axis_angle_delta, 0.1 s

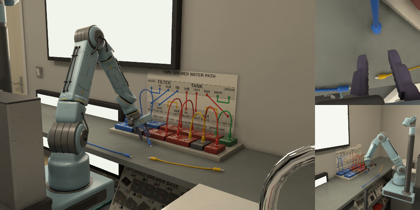R 467 -10 56, 13 -40 -91, 65 -66 39, 27. Base. Camera -575 -856 474, 79 58 -19, 59 -81 2

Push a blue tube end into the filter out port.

position: 1.8 -0.7 -2.1; rotation: -0.19 0.04 0.98 2.5
base: 0.0 0.0 0.0
